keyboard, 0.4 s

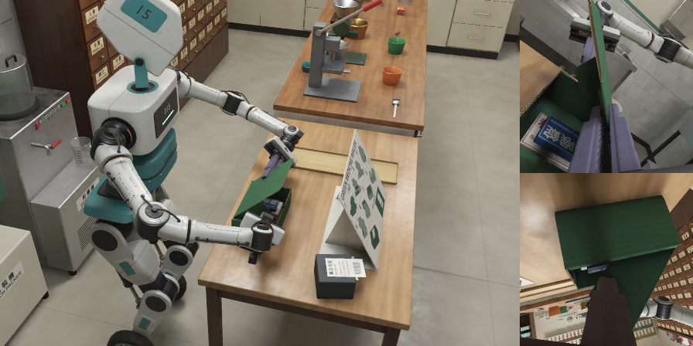R 37 1121 1345, 5 44 90, -90 -37 23, 0. L 49 1096 1531, -37 12 -92, -66 -73 17, 8. Base. Camera 2033, 1 58 82, 100 -2 0

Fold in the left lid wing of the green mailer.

R> a6 r19 s39 l1 L> d6 f8 s1 i2 j6 x8
